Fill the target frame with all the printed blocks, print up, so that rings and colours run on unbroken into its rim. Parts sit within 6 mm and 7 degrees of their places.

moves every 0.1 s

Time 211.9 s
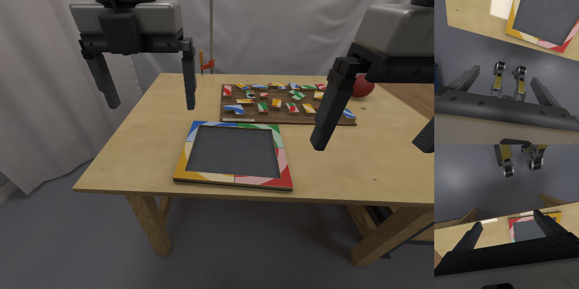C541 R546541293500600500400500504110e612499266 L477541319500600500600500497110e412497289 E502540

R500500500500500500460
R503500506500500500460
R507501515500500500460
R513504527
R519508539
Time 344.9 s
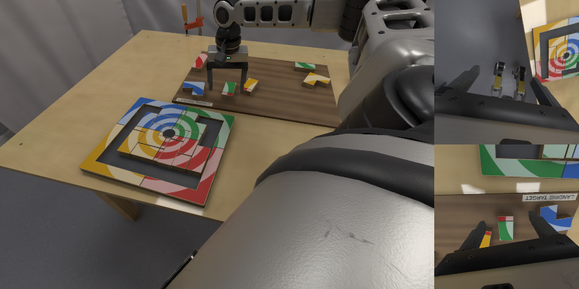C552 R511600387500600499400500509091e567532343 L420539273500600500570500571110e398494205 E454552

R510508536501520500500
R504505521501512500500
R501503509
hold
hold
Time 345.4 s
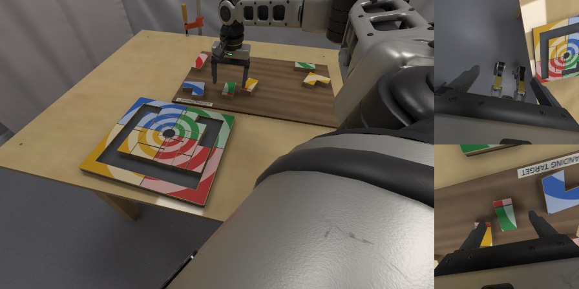C552 R513602395500600500403500523091e562533344 L420539273500600500570500571110e398494205 E454552

hold
R500500499500500500460
hold
hold
hold
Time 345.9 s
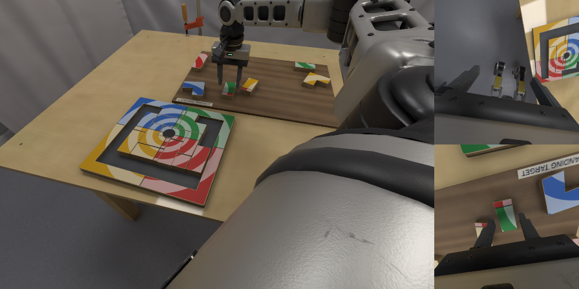C552 R513602395500600500403500523051e562533344 L420539273500600500570500571110e398494205 E454552

R500503500
R500509500
R500512500
R500510500
R500506500
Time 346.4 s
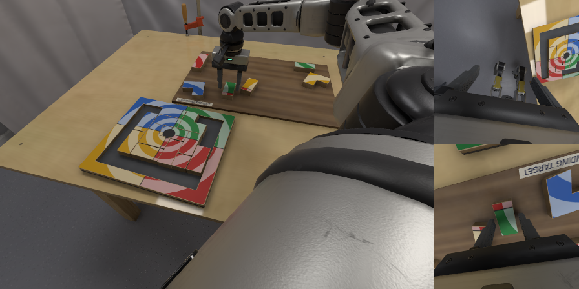C552 R513606395500600500403500523051e562534344 L420539273500600500570500571110e398494205 E454552

hold
hold
hold
R500500500500500500460
R500500500500500500460
R500500500500500500460
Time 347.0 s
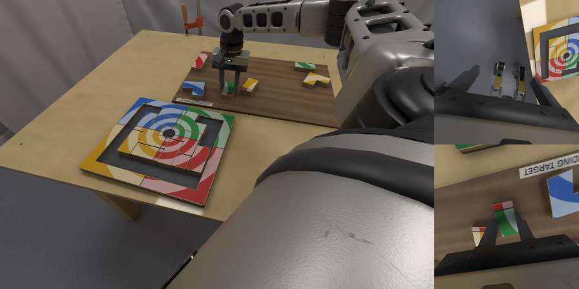C552 R513606395500600500403500523038e562534344 L420539273500600500570500571110e398494205 E454552

R500500500500500500490
R500492500500500500490
R500479500500500500490
R498474494
R495481484500501500500
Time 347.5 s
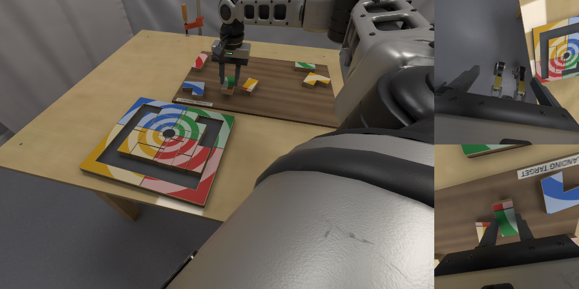C552 R513600394500600500403500523038e563532344 L420539273500600500570500571110e398494205 E454552

R492488470
R488490456500502500500e517494492
R485491447
R485494444499502500500
R485498444499502500500
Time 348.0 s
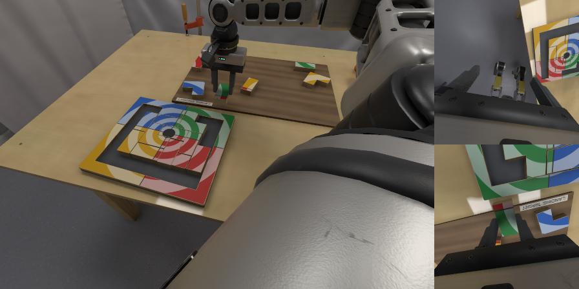C552 R507594374500600501403500526038e571530341 L420538273500600500570500571110e398494205 E454552

R485502445499502500500
R485506446
R485510448499501500500
R487511456
R491509468499501500500e490499504
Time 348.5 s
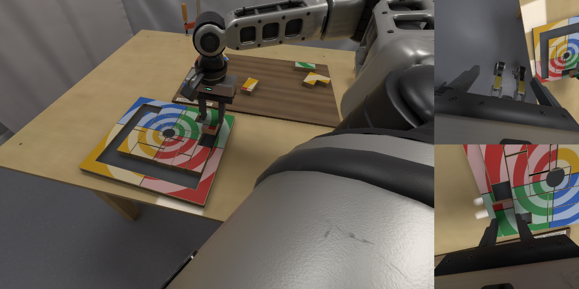C552 R499597346500600500404500528038e570531341 L420538273500600500570500571110e398494205 E454552

R495506481e494498503
R498502492
hold
hold
hold
hold
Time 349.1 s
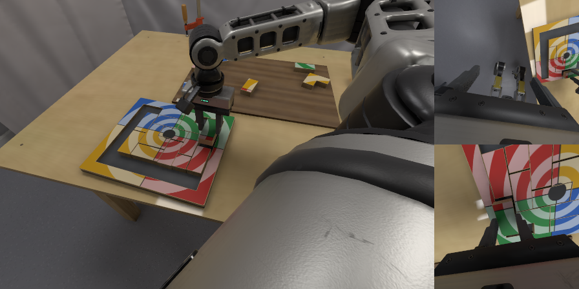C552 R497600339500600500404500529038e568532342 L420539273500600500570500571110e398494205 E454552

R500502500
R500505500
R500508500
R500508500
R498506500
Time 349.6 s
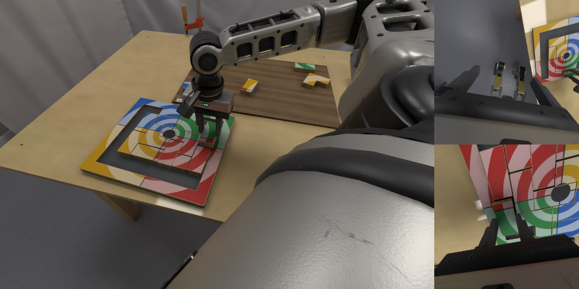C552 R497603339500600500404500529038e568533342 L420539273500600500570500571110e398494205 E454552

R497503501
R498502501
R499502501
R500504500
R500505500
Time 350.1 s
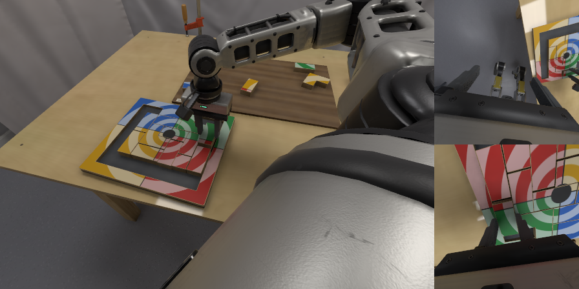C552 R496605339500600500404500529038e567533343 L420539273500600500570500571110e398494205 E454552

R500505499
R500503498
hold
hold
R500500499
hold
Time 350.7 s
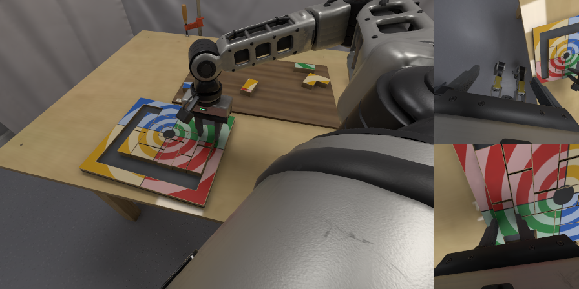C552 R496606338500600500404500529038e566533343 L420539273500600500570500571110e398494205 E454552

R500500500500501500540
R500500500500501500540
R500500500500500500536
hold
hold
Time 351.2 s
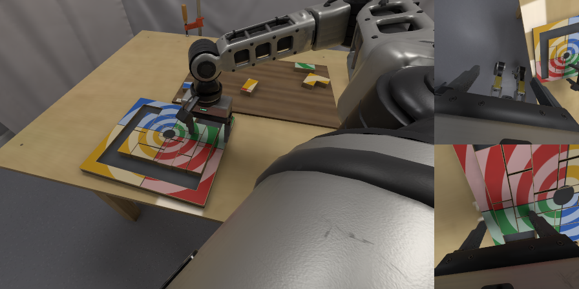C552 R496606338500600500404500529091e566533343 L420539273500600500570500571110e398494205 E454552

hold
R501498500
R501490500
R501482502
R508484509502500500500
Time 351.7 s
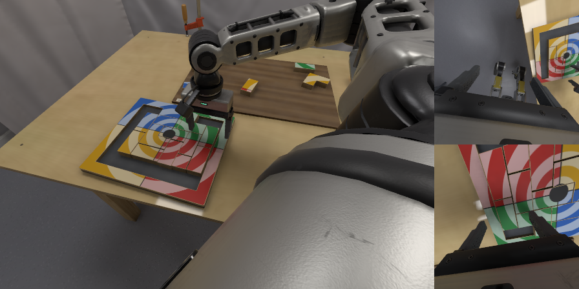C552 R497601339500600500404500529091e567533342 L420539273500600500570500571110e398494205 E454552

R519491518503500499500
R532495531504500498500
R541495541506499498500
R545495545507499498500
R546495546507499498500
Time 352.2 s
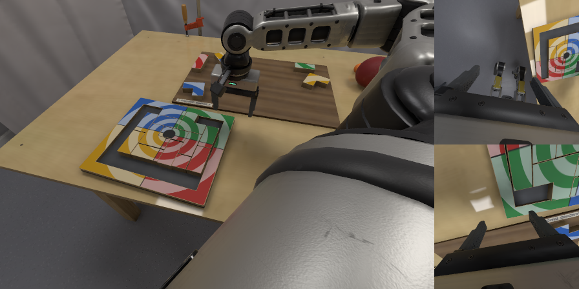C552 R516598358503599510404500528091e582533334 L420539273500600500570500571110e398494205 E454552

R546496546507500498500
R546497546507500498500e521506482
R546498545507499498500e516506484
R546498545507499498500e512505487
R546499546507500498500e508502490
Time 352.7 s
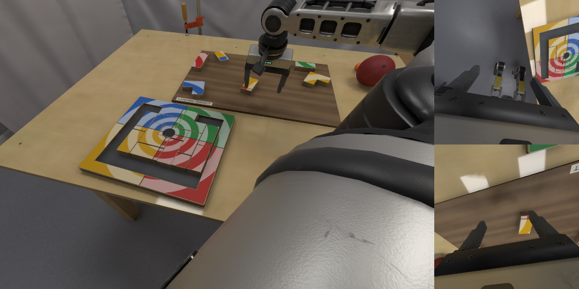C552 R541595382506597522404499527091e593534325 L420538273500600500570500571110e398494205 E454552

R546500546507500497500e505502494
R546501545507499497500e502501497
R545502545508499498500e500501499
R545503546508499498500e497500503
R545504546507499498500
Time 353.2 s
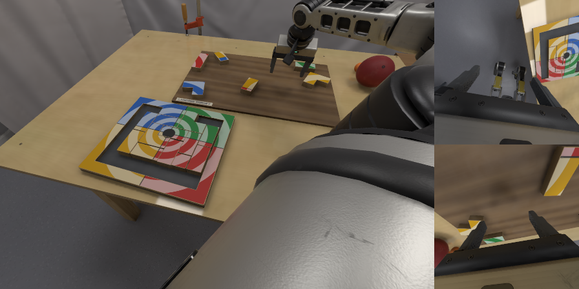C552 R566596406509594534403500526091e594535324 L420538273500600500570500571110e398494205 E454552

R544505546507500498500
R544506545507500498500
R542506543507499498500
R538506540507499499500
R530504532506500499500
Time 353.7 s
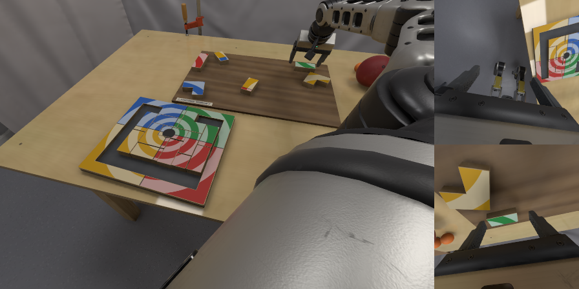C552 R588599428511589544403500525091e584534333 L420538273500600500570500571110e398494205 E454552

R520503523504500499500
R509502513
hold
R499500501501500499500
R499500500
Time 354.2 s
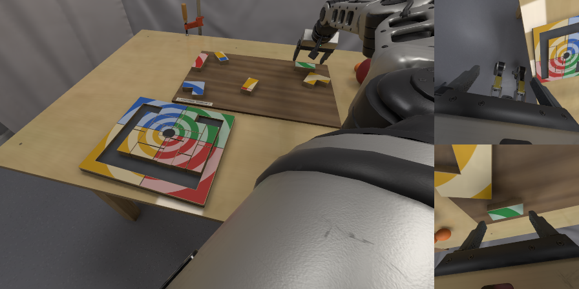C552 R592600433512588546403500525091e577536337 L420538273500600500570500571110e398494205 E454552

hold
R500501500
R500506500
R499511500
R499512500500499500500
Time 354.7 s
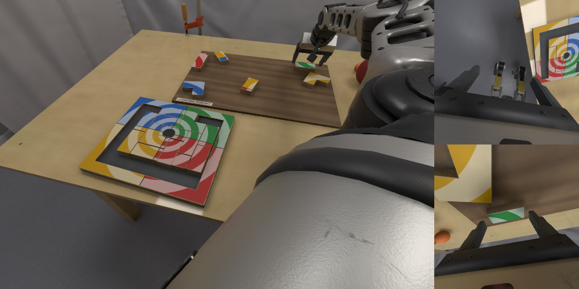C552 R592603433512588547403500525091e576537338 L420538273500600500570500571110e398494205 E454552

R499510500
hold
hold
hold
R500500500
R500500500500500500460
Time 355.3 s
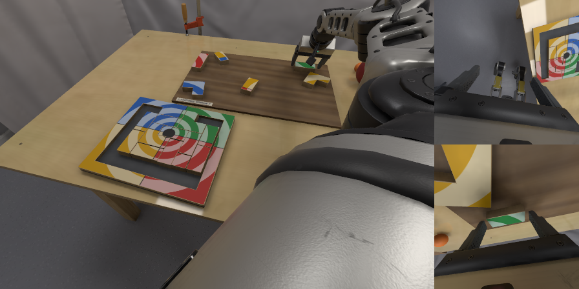C552 R592605433512588547403500524091e576538338 L420538273500600500570500571110e398494205 E454552

R500500500500500500460
R500500500500500500460
R500500500500500500490
R500499500500500500490
R500487500500500500490
R499475499500499500500
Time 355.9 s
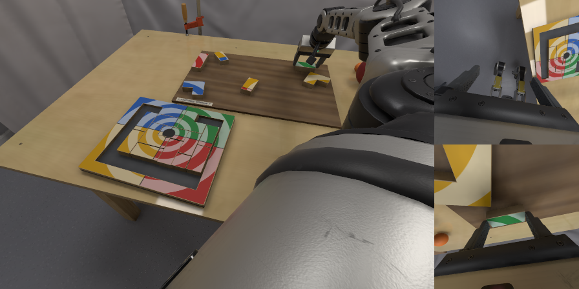C552 R592603433512588547403500524078e576537338 L420538273500600500570500571110e398494205 E454552

R490477493500492501500
R479488486500482500500
R465494477500470500500
R453493468500460500500
R447492462500455501500e526504473
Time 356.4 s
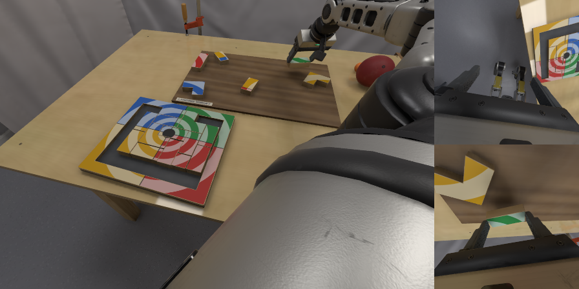C552 R578595424493588548401501484078e591534327 L420538273500600500570500571110e398494205 E454552

R445493460499453501500e518507480 Le500501500
R444496459499451500500
R444497458500451500500
R446498456500451501500
R447498456499451501500
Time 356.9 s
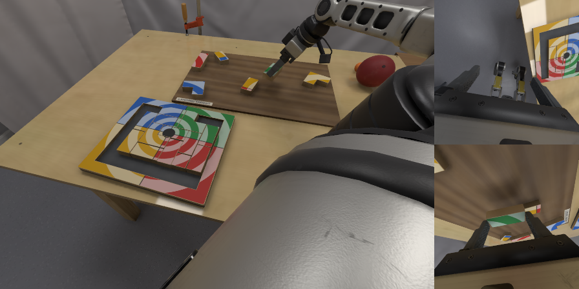C552 R552593404461588529442501419078e597536320 L420538273500600500570500571110e398494205 E454552

R447500456499451500500
R448501456499452500500
R449502455499452500500
R451504456500452500500
R452505456500452500500
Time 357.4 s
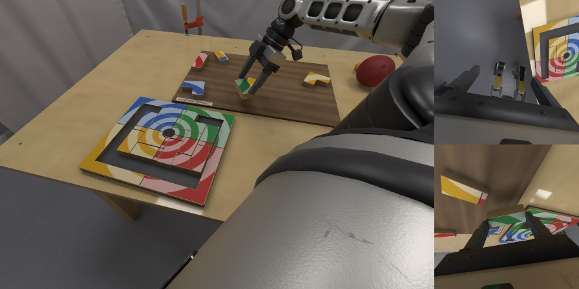C552 R522593378455588483536501407078e588534329 L420538273500600500570500571110e398494205 E454552

R454506457500453500500e464490527 Le499500500
R456506459500454500500
R459505463500457500500
R468507470499466500500
R478505480500476500500
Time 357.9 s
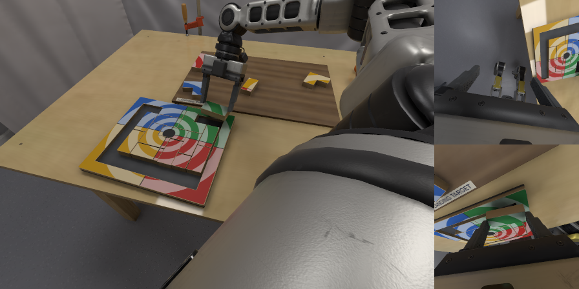C552 R500597358481588456592500460078e568530342 L420539273500600500570500571110e398494205 E454552

R489502490500487501500
R496501496
hold
hold
R500502500
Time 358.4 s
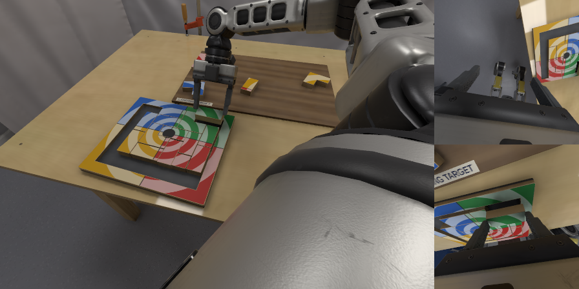C552 R497598355486588454596501471078e564531343 L420538273500600500570500571110e398494205 E454552

R500505499
R500508499
R500508500
R498506499
R496503498
